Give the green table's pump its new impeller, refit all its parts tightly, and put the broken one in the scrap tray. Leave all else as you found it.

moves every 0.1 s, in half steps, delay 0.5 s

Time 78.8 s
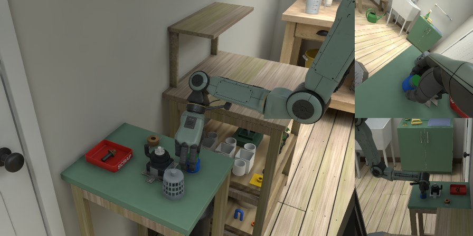C532 R514685474500600500462500407042t519523648i531584650m507584650r487549574e591618456

R436430495498480498500
R428438496498478500500
R428448496500480500500
R438468495500484500500
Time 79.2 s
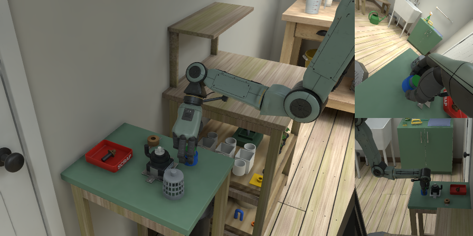C532 R510673474499600500469500405042t519523649i531584650m508584650r487550570e587616458

R452490495500490500500
R472512498500494500500
R488528500
R496530501
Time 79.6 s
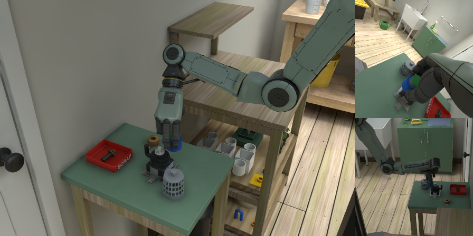C532 R495659473500600500484500401042t519523649i531584650m508584650r487551568e570610465

R500526500500500502500
R500516500
hold
R500500500
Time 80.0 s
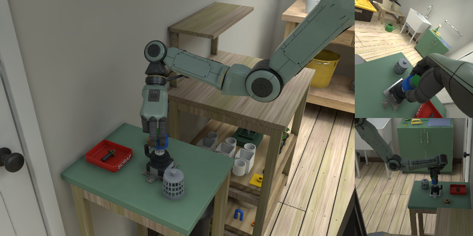C532 R487660472501600500490500401042t519523649i531584650m508584650r487551568e563606466

hold
hold
hold
R500506498
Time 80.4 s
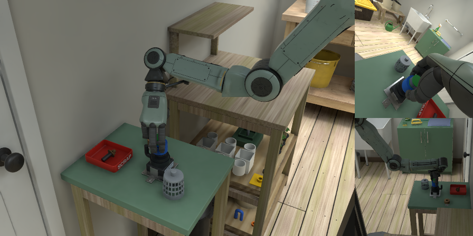C532 R487665473500600500490500401042t519523649i531584650m508584650r487551568e562606467

R500510498
R500512500
R500510500
R500506500500506500500
R500502500500514500500
R500500500500528500500
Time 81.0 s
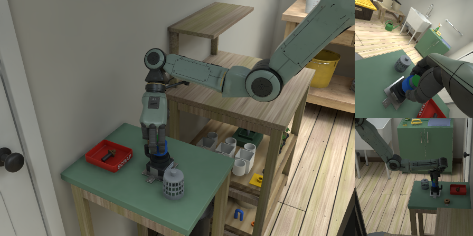C532 R487666472500600500490500401042t519523649i531584650m508584650r487551568e563606467

R500500500500544500500
R500502500500562500500
R500502500500576500500
R500502500502582502500
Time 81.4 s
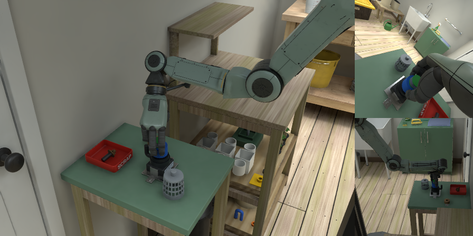C532 R487668472500600500486500401042t519523649i531584650m508584650r487551568e563606466

R500502500502582500500
R500502502500576500500
R500502502500570500500
R500500500502566500500
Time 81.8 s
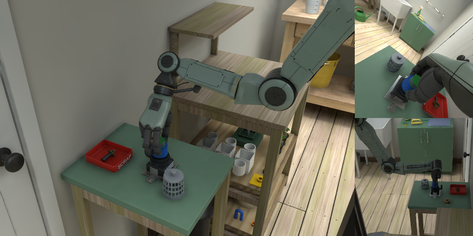C532 R487668472501600500449500414042t519523649i531584650m508584650r487551568e572611463

R500500500502562500500
R500500500502560500500
R502500500502556500500
R502502500500554500500
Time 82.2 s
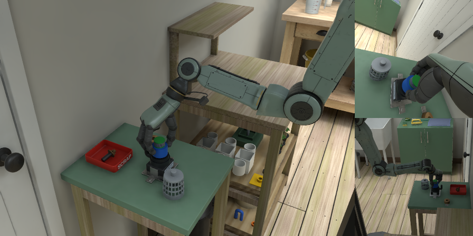C532 R487668472501600499407500464042t519523649i531584650m508584650r487551568e591618453

R500502500500554500500
R502500500502556500500
R502500500500556500500
R500502500500554498500
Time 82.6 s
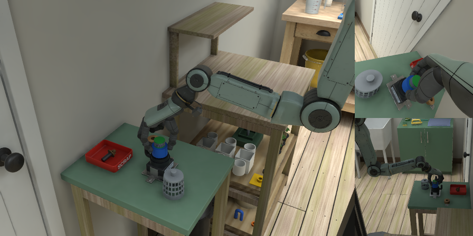C532 R487668473500600500400500504042t519523649i531584650m508584650r487551568e597619449

R500502500500556498500
R502500500500558500500
R502500500500562500500
R500502500500568498500
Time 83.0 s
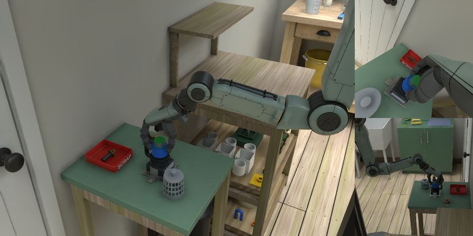C532 R487668473499600500413499550042t519523649i531584650m508585650r487551568e600619446

R500502500498572498500
R500502498498576500500
R500502498500580498500
R500500498500572498500
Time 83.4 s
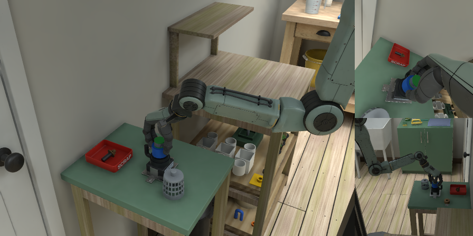C532 R487668473499600500439499579042t519523649i531584650m508584650r487551568e596619445

R500500498498562498500
R500500498498544500500
R500500498498526500500
hold
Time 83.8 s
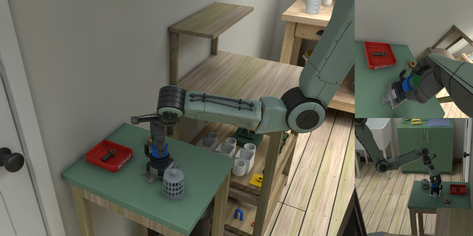C532 R487668473499600500500500600042t519523649i531584650m508584650r487551568e578615444

hold
Rt502521496i499489498m500489497r500501499
R500498498t500508499i499496499m500496499
R500498498498496500500t500499500i499500500m500501500r500499500
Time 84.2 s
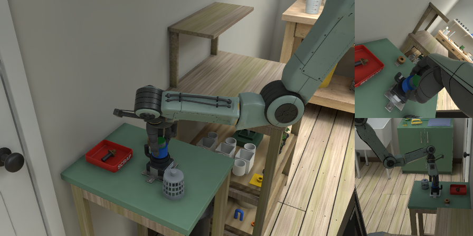C532 R487668473499600501533500594042t519523649i531584650m508585650r487551568e568611444

R500500498498494500500i500501500r500499501
R500500498500492500500t500499500
R500498498500486500500i500500499m500501500
R500498498500472500500t499498500i500502500m500502500
R498500500500458502500t500495500i499506500m500507500r500499503
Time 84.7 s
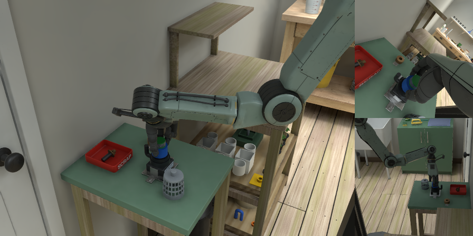C532 R487668473500600500535500594043t519522649i531585650m508585650r487552567e567611444

R498500500500442502500t500497500i499507500m500507499r500499506
R500500500500428500500t500499500i500505500m500504500r500499507
R502498500500424500500t500502500i500501500r500499507
R502498500500426502500m500499500r500499505
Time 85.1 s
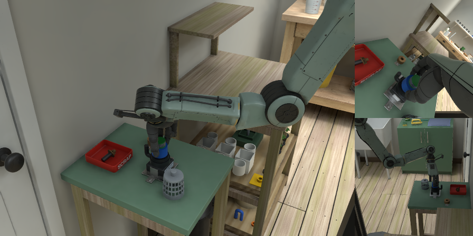C532 R487668473501600500522500597048t519521649i531588650m508588650r487551568e570612443

R500500502500430502500i500499500
R500500502500434502500r500500502
R500498500500436502500
R500500500500440502500
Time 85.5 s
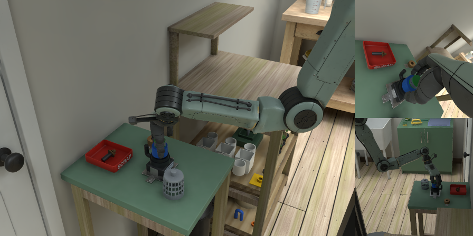C532 R487667473501600500472500596056t519518649i531594650m508594650r487549576e585617444

R500500500498444502500
R500500500498446502500
R500500500500446500500
R500500500500446500500
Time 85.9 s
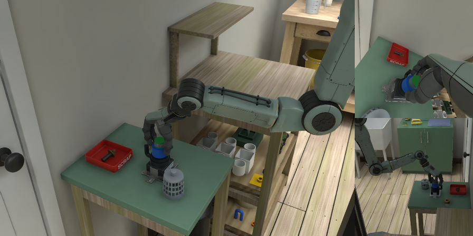C532 R487667473501600500432500573054t519519649i531593650m508593650r487549579e595619445

R500500502500446502500
R500500502500444500500
R500500500498442500500
R500500500498442500500
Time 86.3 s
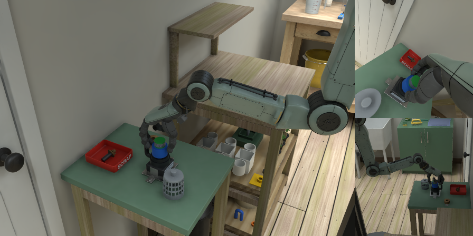C532 R487667473500600500407500537054t519519649i531593650m508593650r487549580e600619446

R500502500500440500500
R500500500500436500500
R500500500500430498500
R500502502500424498500
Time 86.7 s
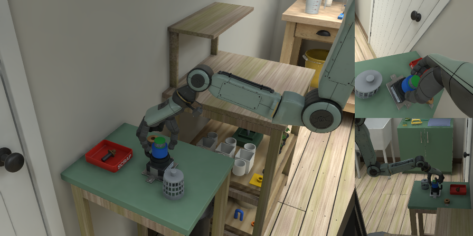C532 R487667473500600500400500495054t519519649i531593650m508593650r487549580e598619448

R500502502500420498500
R500502500498418498500
R500500500498426498500
R500500500500436498500
